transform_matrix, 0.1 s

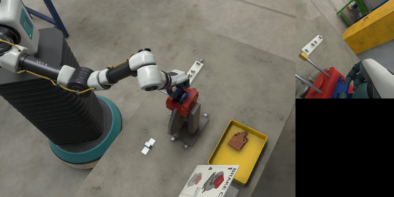R 675 -364 1040, 22 -17 -96, 67 74 2, 7, tips 18 31 107, 18 60 108, 6 45 63, -10 43 56, -22 42 51. Base. Camera 605 -937 1950, -5 53 -85, 99 -10 -13
matrix: -0.708 0.672 0.216 0.675 0.651 0.740 -0.171 -0.364 -0.275 0.020 -0.961 1.040; gripper: 0.007; thumb: 0.018 0.031 0.107; index: 0.018 0.060 0.108; middle: 0.006 0.045 0.063; ring: -0.010 0.043 0.056; little: -0.022 0.042 0.051
base: 0.000 0.000 0.000

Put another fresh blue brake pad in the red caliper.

matrix: -0.708 0.672 0.216 0.674 0.651 0.740 -0.171 -0.363 -0.275 0.019 -0.961 1.034; gripper: 0.000; thumb: 0.020 0.047 0.099; index: 0.022 0.042 0.095; middle: 0.006 0.044 0.063; little: -0.021 0.041 0.052
